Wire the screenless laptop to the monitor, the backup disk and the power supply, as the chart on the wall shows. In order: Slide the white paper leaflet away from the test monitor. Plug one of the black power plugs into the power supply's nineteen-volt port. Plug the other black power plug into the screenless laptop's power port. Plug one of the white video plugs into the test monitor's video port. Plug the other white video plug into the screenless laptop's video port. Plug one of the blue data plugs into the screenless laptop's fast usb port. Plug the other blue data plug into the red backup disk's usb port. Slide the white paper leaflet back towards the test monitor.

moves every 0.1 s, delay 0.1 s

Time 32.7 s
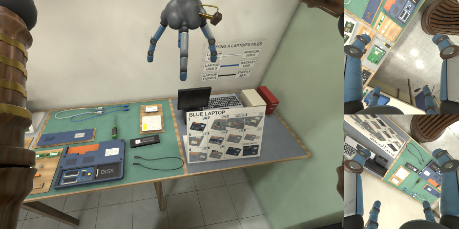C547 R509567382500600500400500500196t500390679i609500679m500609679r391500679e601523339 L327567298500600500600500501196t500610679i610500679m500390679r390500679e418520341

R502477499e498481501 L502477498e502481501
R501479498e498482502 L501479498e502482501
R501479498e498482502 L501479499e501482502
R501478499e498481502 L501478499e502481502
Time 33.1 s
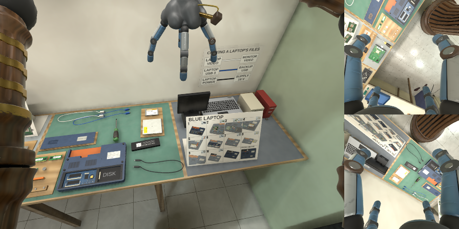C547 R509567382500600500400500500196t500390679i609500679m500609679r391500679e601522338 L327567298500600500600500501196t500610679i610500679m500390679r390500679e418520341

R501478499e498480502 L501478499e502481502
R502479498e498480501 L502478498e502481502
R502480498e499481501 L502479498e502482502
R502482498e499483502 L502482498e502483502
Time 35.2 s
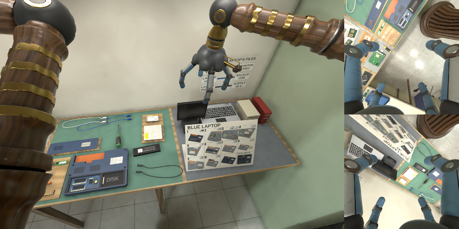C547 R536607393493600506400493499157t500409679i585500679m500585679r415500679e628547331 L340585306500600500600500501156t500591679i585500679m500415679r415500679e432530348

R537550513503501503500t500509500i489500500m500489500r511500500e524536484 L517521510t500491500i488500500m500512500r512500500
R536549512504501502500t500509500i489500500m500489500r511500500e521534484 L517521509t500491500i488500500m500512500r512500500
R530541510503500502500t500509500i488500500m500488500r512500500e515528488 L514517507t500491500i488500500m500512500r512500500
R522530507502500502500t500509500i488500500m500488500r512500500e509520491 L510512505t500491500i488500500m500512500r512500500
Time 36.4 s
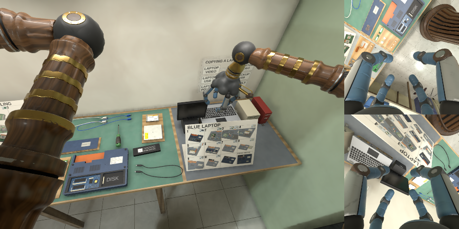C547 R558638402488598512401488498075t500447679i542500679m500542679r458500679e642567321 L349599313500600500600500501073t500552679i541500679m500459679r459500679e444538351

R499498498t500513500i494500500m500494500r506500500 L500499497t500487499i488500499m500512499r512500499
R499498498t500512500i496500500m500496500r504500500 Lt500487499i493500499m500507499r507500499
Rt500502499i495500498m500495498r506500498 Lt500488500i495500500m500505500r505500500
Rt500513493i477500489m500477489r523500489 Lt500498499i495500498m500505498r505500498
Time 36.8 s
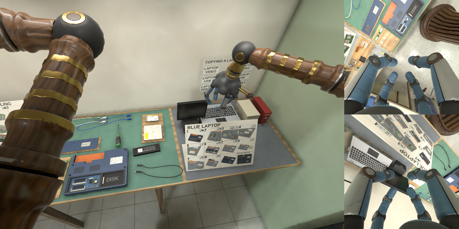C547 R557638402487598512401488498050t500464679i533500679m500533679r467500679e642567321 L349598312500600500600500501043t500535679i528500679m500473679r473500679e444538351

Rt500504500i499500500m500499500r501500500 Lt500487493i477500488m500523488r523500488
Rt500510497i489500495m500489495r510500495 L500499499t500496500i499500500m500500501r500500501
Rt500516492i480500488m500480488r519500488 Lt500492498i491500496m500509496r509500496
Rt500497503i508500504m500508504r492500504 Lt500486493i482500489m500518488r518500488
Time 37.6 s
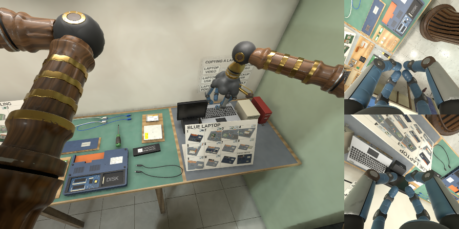C547 R558638402488598512401488498039t500470679i528500678m500528678r472500678e642567321 L350598312500600500600500501022t500522677i518500676m500481676r481500676e444538351

Ri501500500m500501500r499500500 L504503505502502499500e505507502
L505505506502502499500i501500500e505509502
L506507507502503498500e506508502
L507507509503503498500e507509502
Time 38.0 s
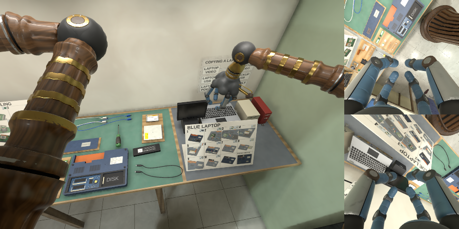C547 R557638402488598512401488498042t500469679i531500679m500531679r469500679e642567321 L351600315501600502600499498031t500525679i525500679m500475679r475500679e446540351

L508508511504504498500e508510502
L510509512504505498500e510512502
L511510514505505498500e510513502
L513511515505505498500e510513501
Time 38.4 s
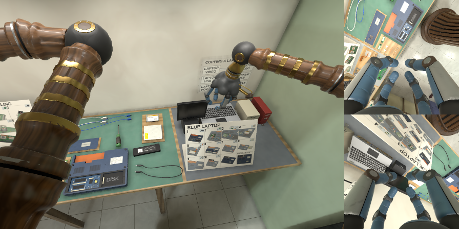C547 R558638402488598512401488498042t500469679i531500679m500531679r469500679e642567321 L355604321504600506600497492031t500526679i525500679m500475679r475500679e448544352

L514512515505506498500e511514501
L516512516506506497500e511515501
L516512517507507497500e511516501
L517513518507508497500e513519501
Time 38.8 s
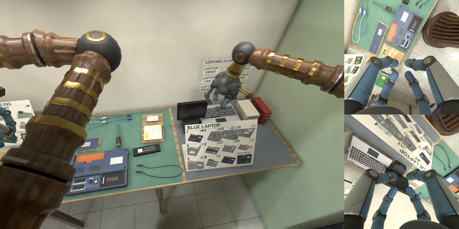C547 R557638402488598512401488498042t500469679i531500679m500531679r469500679e642567321 L362610328508599513598495483031t500526679i525500679m500475679r475500679e453550352

L519513519507508497500e514518500
L519513518508508497500e513520500
L518511516508508498500e512520499
L513508515507508500500e512520499
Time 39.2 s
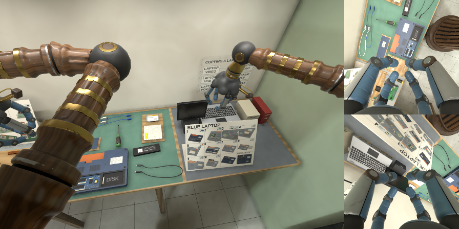C547 R557638402488598512401488498042t500469679i531500679m500531679r469500679e642567321 L370615337514597522595493470031t500526679i525500679m500475679r475500679e458557352

L506503513505507503500e510522499
L496496510503506506500e508522499
L489491508502505509500e506524499
L484486508501505511500e504523499
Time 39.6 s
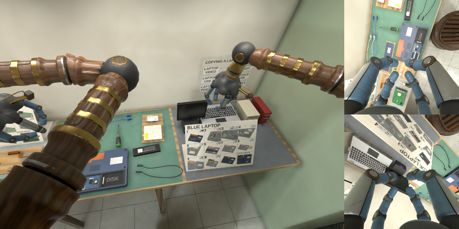C547 R557638402487598512401488498042t500469679i531500679m500531679r469500679e642567321 L373617344512595527592500460031t500526679i525500679m500475679r475500679e462567352

L484484509500505512500e504522498
L485482510500505512500e504523498
L487482511500505513500e502526496
L489481513500506513500e503527496
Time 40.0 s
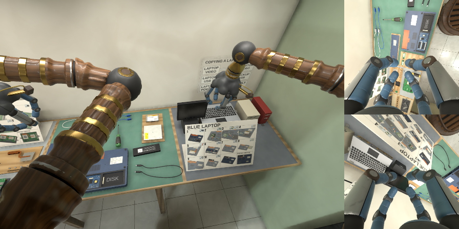C547 R557638402488598512401488498042t500469679i531500679m500531679r469500679e642566321 L366609349497596527587516453031t500526679i525500679m500475679r475500679e463576351

L492481515499507513500e504526495
L494481517499508514500e504529494
L497480519499508514500e504529493
L500481520499509514500e503527493
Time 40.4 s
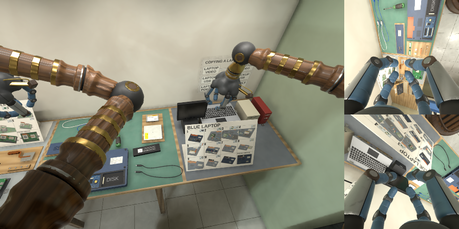C547 R557638402487598512401488498042t500469679i531500679m500531679r469500679e642567321 L362601356480595526576531444031t500525679i525500679m500475679r475500679e463587350

L504482521498510514500e503528492
L508482523498511514500e503531490
L511484525498511514500e502531489
L515486526497512514500e502531488
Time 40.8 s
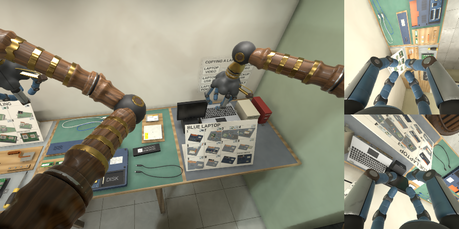C547 R557638402487598512401488498042t500469679i531500679m500531679r469500679e642567321 L363593366465590526559543432031t500525679i525500679m500475679r475500679e464599346

L520489528497513514500e502531487
L524492529497513513500e502531486
L528495529496514513500e501531485
L533498529495515513500e501531483
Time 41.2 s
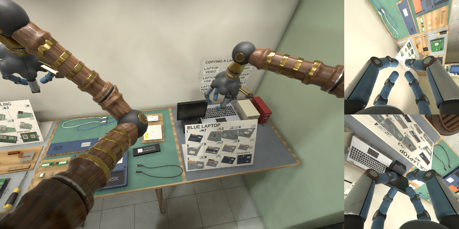C547 R557638402487598512401488498042t500469679i531500679m500531679r469500679e642567321 L371588379451582529536549420031t500526679i525500679m500475679r475500679e465612341

L537503529495516513500e501531482
L541508528494516512500e500532481
L545513527494517512500e499531480
L548518525493517512500e499531478
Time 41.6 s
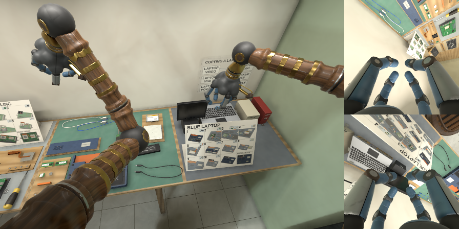C547 R557638402487598512401488498042t500469679i531500679m500531679r469500679e642567321 L388588392443575534507545411031t500525679i525500679m500475679r475500679e465626333

L552523522492518511500e498530477
L556527520492519511500e497528476
L557523520492521511500e496523480
L554510523493523510500e493511492
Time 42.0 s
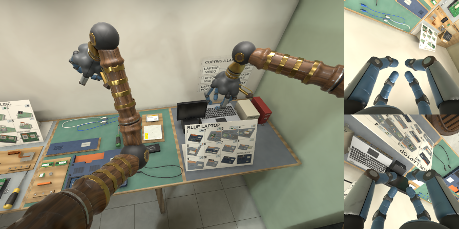C547 R557638402487598512401488498042t500469679i531500679m500531679r469500679e642567321 L411598403439568541475532409031t500525679i525500679m500475679r475500679e464639323

L550498524494524510500e491501502
L549494523494524511500e490497505
L549496520493524511500e489496506
L550504518491526511500e488497506
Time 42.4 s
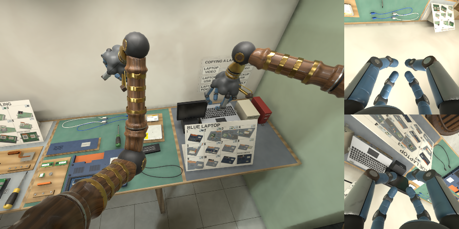C547 R557638402487598512401488498042t500469679i531500679m500531679r469500679e641567321 L435600415444563553441515420031t500525679i525500679m500475679r475500679e461642321

L550514517489528511500e485500504
L549523514488528511500e483501503
L547532510486528511500e482501502
L541542506484528509500e481502501
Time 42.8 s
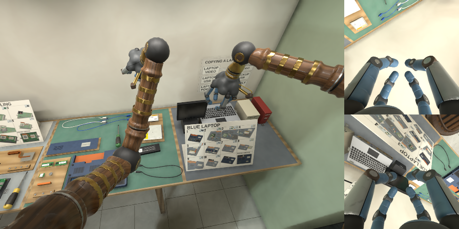C547 R557638402487598512401488498042t500469679i531500679m500531679r469500679e641567321 L458606423455564562415490449031t500525679i525500679m500475679r475500679e455642323

L529548502482526505500e479504499
L516551498482523500500e479505497
L509547495483521496500e480506496
L507538494485521494500e480505497
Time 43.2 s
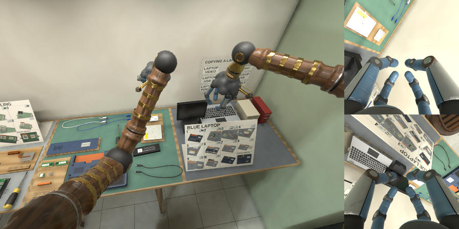C547 R557638402487598512401487498042t500469679i531500679m500531679r469500679e641567321 L473627424471576558404473488031t500525679i525500679m500475679r475500679e447644322

L506525495489521493500e478502498
L506515495492522492500e477501498
L506510493494522491500e477501498
L506506493496521490500e477502497
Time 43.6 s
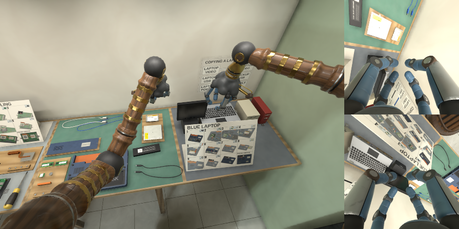C547 R557638402487598512401488498042t500469679i531500679m500531679r469500679e642567321 L479641422494587549405481523031t500525679i525500679m500475679r475500679e438646320

L504502494498517488500e476500497
L501497499499510484500e473498498
L497492504499503480500e471497499
L495488507499498478500e470496499
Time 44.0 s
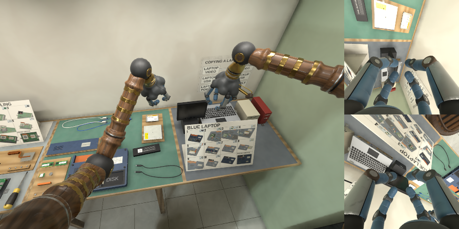C547 R557638402487598512401487498042t500469679i531500679m500531679r469500679e642567321 L483644419520588544411498546031t500525679i525500679m500475679r475500679e428647317

L493485506498496477500e469495497
L491483504497495477500e469495496
L489481502496494477500e470496494
L488479501496494476500e471496493
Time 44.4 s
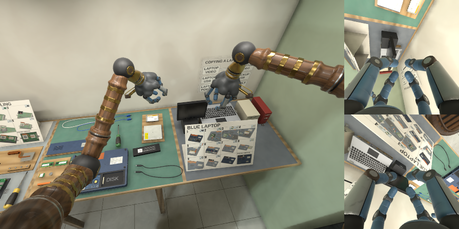C547 R557638402487598512401488498042t500469679i531500679m500531679r469500679e642567321 L482639422545579543413528541031t500525679i525500679m500475679r475500679e415646315

L487477500495494476500e471496492
L485476499495494477500e472495491
L484474498494495478500e471493492
L487473497494497484500e470486499
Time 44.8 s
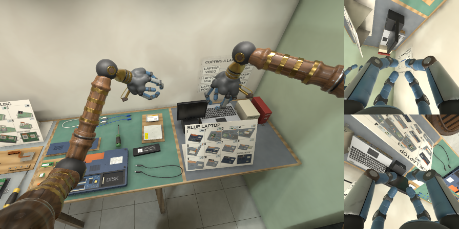C547 R557638402487598512401488498042t500469679i531500679m500531679r469500679e642567321 L479631422565563542424558530031t500525679i525500679m500475679r475500679e403645311

L494478496496500494500e473478507
L500485495498502502500e477473512
L502491494498503506500e480472514
L500494493498503507500e481472514
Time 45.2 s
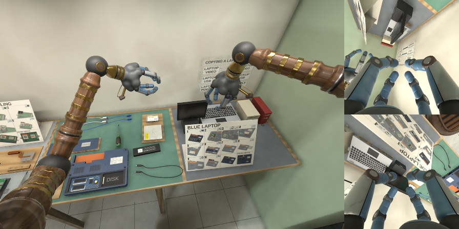C547 R558638402488598512401488498042t500469679i531500679m500531679r469500679e642567321 L477622420571559539431568524031t500525679i525500679m500475679r475500679e392638312

L498496493497503508500e482472513
L496498493497502508500e484472512
L496500492497502508500e485472510
L494502492497501508500e485473508
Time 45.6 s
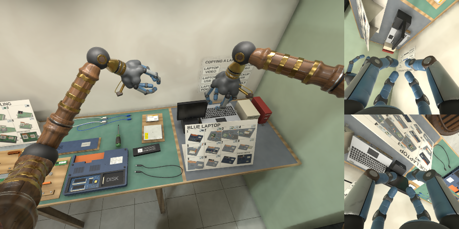C547 R557638402487598512401488498042t500469679i531500679m500531679r469500679e642567321 L477621417565568534424560524031t500525679i525500679m500475679r475500679e383626316

L493503492497501507500e485472508
L492504493496501507500e487474507
L489505493496500508500e488474507
L489506493496500508500e489475506
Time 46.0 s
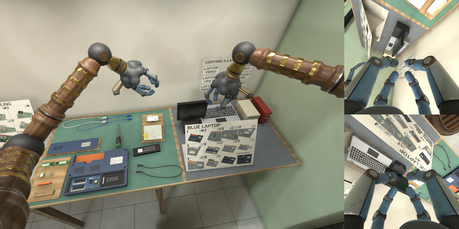C547 R558638402487598512401488498042t500469679i531500679m500531679r469500679e642567321 L474624415557576530418553522031t500525679i525500679m500475679r475500679e376615319

L488506493497500508500e490475505
L487506493497499507500e490475504
L486506492496499507500e491477503
L485506493496499507500e492478503
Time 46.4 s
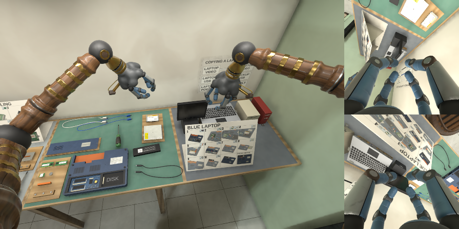C547 R558638402487598512401488498042t500469679i531500679m500531679r469500679e642567321 L468627412548584526412544519031t500525679i525500679m500475679r475500679e370605319

L484506494496498507500e493478503
L484507493496498507500e493479502
L484506493497498506500e494480502
L484505494497498506500e495481502
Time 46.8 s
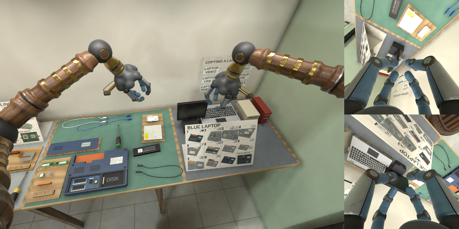C547 R558638402488598512401488498042t500469679i531500679m500531679r469500679e642567321 L461631409538590522408536514031t500525679i525500679m500475679r475500679e366595319

L484505494497498506500e496482502
L484505493497498506500e497484502
L484505493497498505500e496483501
L485504494497498505500e497484501
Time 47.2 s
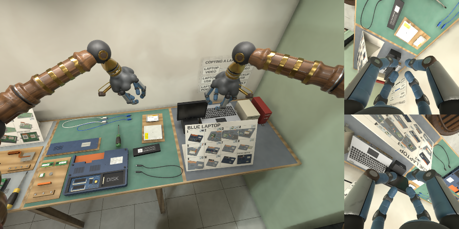C547 R558638402488598512401488498042t500469679i531500679m500531679r469500679e642567321 L454634407529594519404528510031t500525679i525500679m500475679r475500679e362588318

L485503495497498505500e498487501
L486504494498498505500e499486502
L487503495498498504500e498486501
L488502495498499504500e499489501
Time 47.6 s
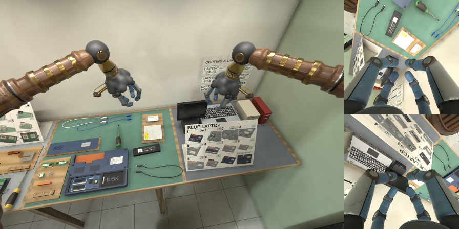C547 R558638402488598512401488498042t500469679i531500679m500531679r469500679e642567321 L447636405522596517402521506031t500525679i525500679m500475679r475500679e360581318

L488502495498499504500e500492501
L490502495498498503500e500493501
L491502496499498502500e500493501
L492501497499499502500e501494502
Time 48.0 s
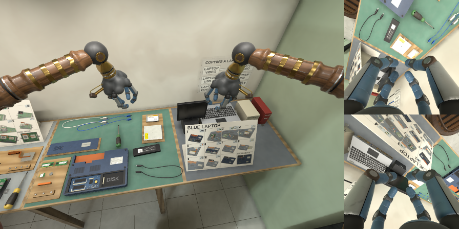C547 R558638402488598512401488498042t500469679i531500679m500531679r469500679e642567321 L442638403517598514401516503031t500525679i525500679m500475679r475500679e359577317

L493500497499499502500e502494503
L494501496499499502500e502495503
L495500497499499502500e502495503
L496499498
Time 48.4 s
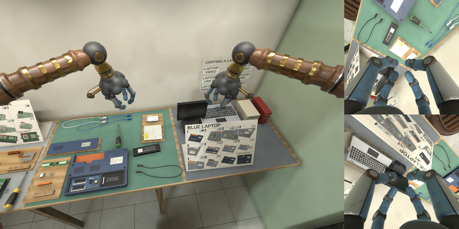C547 R558638402488598512401488498042t500469679i531500679m500531679r469500679e642567321 L439638402514598513401514501031t500525679i525500679m500475679r475500679e358574316

L498499498
L499500498
hold
hold
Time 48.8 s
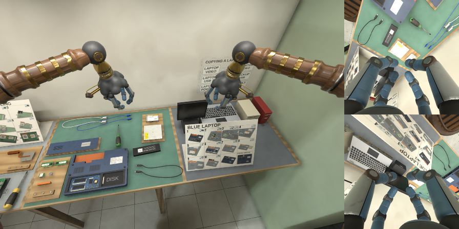C547 R558638402488598512401488498042t500469679i531500679m500531679r469500679e642566321 L437638402512598512401513500031t500525679i525500679m500475679r475500679e357573316

hold
R504504492496493498500
R509509484491485496500
R513514478487478496500 L500499499
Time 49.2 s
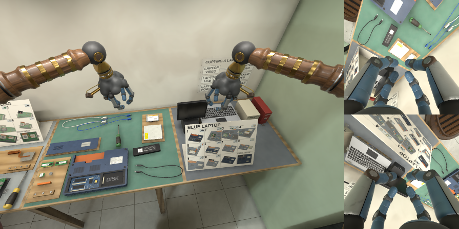C547 R559639400489599507401490492042t500469679i531500679m500531679r469500679e642567321 L437638402512598512401513500031t500525679i525500679m500475679r475500679e357573316

R515517476484473496500
R516519482481471497500e479506520
R514520492481471498500e471507526
R511520509482474500500e461511532
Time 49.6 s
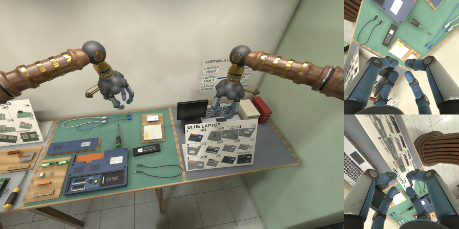C547 R566646391496598480411487456042t500469679i531500679m500531679r469500679e638568325 L437637402512598512401512500031t500525679i525500679m500475679r475500679e357572316

R508520522484478502500e452515536
R506519527485480502500e445517536
R505516526488483502500e445513532
R504513523490486502500e445511527
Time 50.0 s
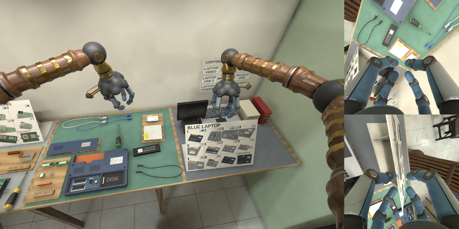C547 R569656399503590456431470434042t500469679i531500679m500531679r469500679e620575337 L437639401512598512401512500031t500525679i525500679m500475679r475500679e357573316

R503506513495492501500
hold
hold
hold
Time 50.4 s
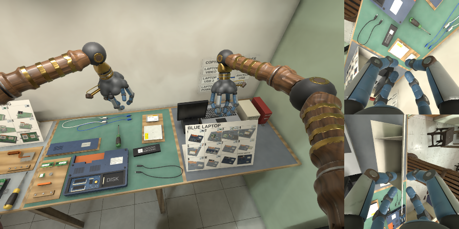C547 R571659404506586450438464430042t500469679i531500679m500531679r469500679e608578344 L438639401513598512401513500031t500525679i525500679m500475679r475500679e358573315

R501500499
hold
hold
R500501499
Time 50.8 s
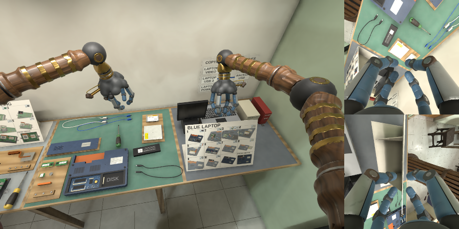C547 R571659404506587451438465430042t500469679i531500679m500531679r469500679e607578344 L437639401513598512401513500031t500525679i525500679m500475679r475500679e357573316

hold
hold
hold
hold
R501504495
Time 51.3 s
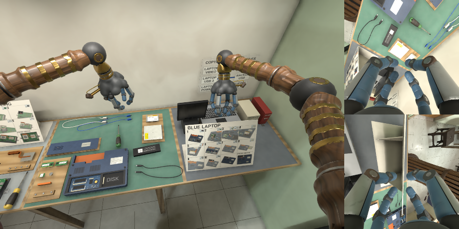C547 R571659404506587451438465430042t500469679i531500679m500531679r469500679e607578344 L437639401513598512401513500031t500525679i525500679m500475679r475500679e357573315

R501510492
R502515489
R502518487
R502521485
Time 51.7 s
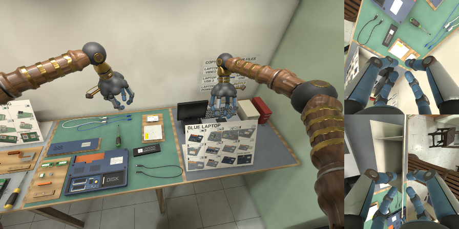C547 R571663402506587451438465430042t500469679i531500679m500531679r469500679e610581343 L437639401513598512401513500031t500525679i525500679m500475679r475500679e357573315

R502521485e502511498
R502516488500500500500
R501511491
R501506495
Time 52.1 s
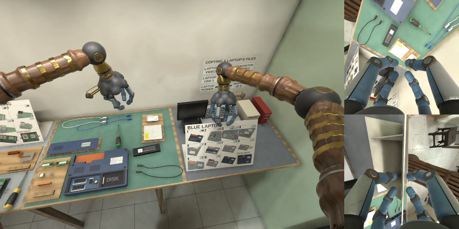C547 R571672397506587451438465430042t500469679i531500679m500531679r469500679e613584340 L437638401513598512401513500031t500525679i525500679m500475679r475500679e357573316

hold
hold
R500499498
Rt500503500i497500500m500497500r503500500
Rt500509500i491500500m500491500r509500500
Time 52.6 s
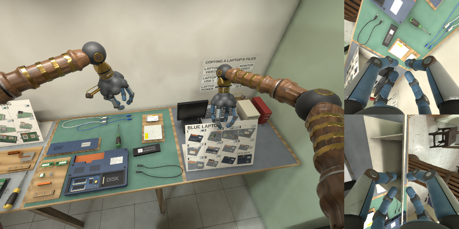C547 R572673396506587451438465430042t500469679i531500679m500531679r469500679e614585340 L437638401513598512401513500031t500525679i525500679m500475679r475500679e357573316

Rt500513500i488500500m500488500r512500500
Rt500513500i487500500m500487500r513500500
Rt500507499i493500499m500493499r507500499
Rt500503498i494500497m500494497r506500497
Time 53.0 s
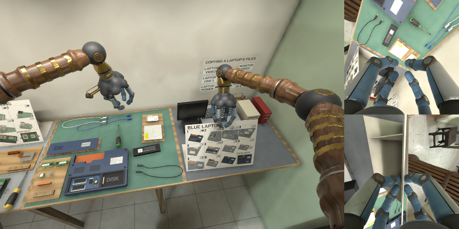C547 R572673396506587451438465430017t500483679i520500680m500519680r481500680e614585340 L437638401513598512401513500031t500525679i525500679m500475679r475500679e357573316

Rt500504496i491500494m500491494r508500494
Rt500507495i487500492m500488492r511500493
hold
Rt500502499i496499498m499496498r505501498
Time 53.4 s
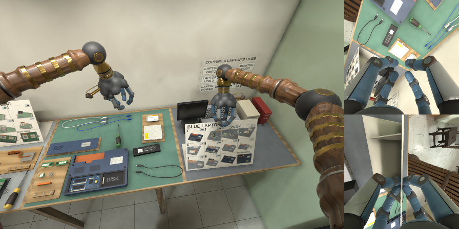C547 R572673396506587451438465430006t500487676i513501676m501513675r487499675e614586340 L437638401513598512401513500031t500525679i525500679m500475679r475500679e357573316

Rm499497499r504501498
hold
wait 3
R501498498
hold
